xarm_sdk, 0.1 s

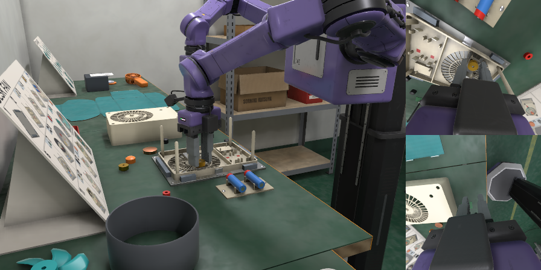R 428 -199 917, 0 0 -100, -97 -26 0, 22. L 480 198 838, 0 0 -100, 85 52 0, 30. Base. Camera 606 964 1163, -16 -93 -32, -98 17 -1
right.set_servo_cartesian([428.1, -198.9, 917.5, 180.0, -0.2, -75.1])
right.set_gripper_position(199)
left.set_servo_cartesian([480.3, 197.7, 838.0, 180.0, 0.0, 121.6])
left.set_gripper_position(275)
base.move(0.0, 0.0, 0.0)

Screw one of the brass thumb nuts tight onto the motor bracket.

left.set_servo_cartesian([479.4, 197.7, 837.9, 180.0, 0.0, 150.6])
